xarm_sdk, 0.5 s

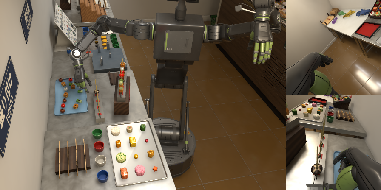R 191 -537 84, 1 41 -91, 100 -4 0, 37, tips 15 12 125, 15 83 126, 6 44 72, -9 40 63, -22 39 57. L 482 289 553, 0 0 -100, -100 0 0, 96, tips 15 12 123, 21 -106 124, 4 -106 125, -13 -107 122, -28 -104 102. Base. Camera 1566 -160 1161, -78 -2 -63, -5 100 3
right.set_servo_cartesian([190.8, -536.7, 84.4, -179.9, -24.3, 87.6])
right.set_gripper_position(324)
right.move_thumb(14.8, 11.6, 124.5)
right.move_index(15.0, 82.7, 125.7)
right.move_middle(6.4, 43.5, 71.8)
right.move_ring(-9.5, 40.1, 63.4)
right.move_little(-21.5, 38.9, 57.3)
left.set_servo_cartesian([481.9, 288.8, 552.9, 179.9, 0.0, -90.0])
left.set_gripper_position(850)
left.move_thumb(15.1, 12.0, 123.1)
left.move_index(21.1, -105.7, 124.2)
left.move_middle(4.0, -106.2, 125.3)
left.move_ring(-12.5, -106.9, 121.5)
left.move_little(-28.1, -104.4, 102.2)
base.move(0.0, 0.0, 0.0)

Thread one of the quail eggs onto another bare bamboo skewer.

right.set_servo_cartesian([143.6, -647.6, 69.9, -179.8, -24.2, 69.4])
right.set_gripper_position(326)
right.move_thumb(14.9, 10.7, 124.5)
right.move_index(15.0, 82.6, 125.2)
right.move_middle(6.4, 43.5, 74.3)
right.move_ring(-9.5, 39.8, 65.4)
right.move_little(-21.0, 38.8, 59.4)
left.set_servo_cartesian([481.3, 288.3, 553.2, 179.9, 0.0, -90.0])
base.move(0.1, -0.1, 0.0)
